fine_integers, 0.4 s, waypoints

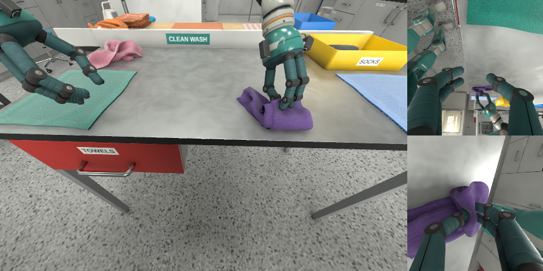R 425 -246 845, -61 -10 -78, -77 -14 62, 5, tips 0 -18 145, 12 5 147, -12 4 148. L 469 162 902, -12 -57 -82, 98 -21 0, 41, tips 0 29 146, 12 -28 147, -12 -28 147. Base. Head -10 48. Camera 186 -14 1037, 66 -12 -74, -17 -98 0
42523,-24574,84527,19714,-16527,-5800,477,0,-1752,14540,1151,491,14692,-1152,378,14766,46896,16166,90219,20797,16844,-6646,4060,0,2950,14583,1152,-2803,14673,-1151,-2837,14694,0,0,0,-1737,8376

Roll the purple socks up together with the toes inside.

42414,-24624,86110,20321,-17039,-5143,6,0,-462,14062,1152,-416,14266,-1151,-783,14201,46897,16166,90212,20797,16843,-6641,4078,0,2899,14618,1152,-2782,14666,-1152,-2899,14618,-3,3,0,-1734,8376
